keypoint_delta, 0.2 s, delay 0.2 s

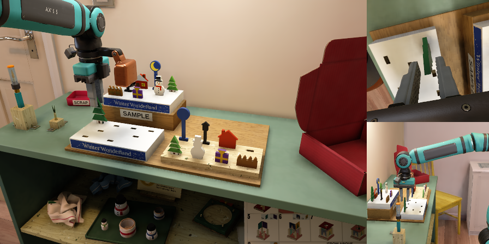R -259 337 822, 0 100 0, 31 0 95, 23. Camera 454, 0 45 90, 100 1 0

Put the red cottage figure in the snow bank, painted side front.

R500490500499500496501500504
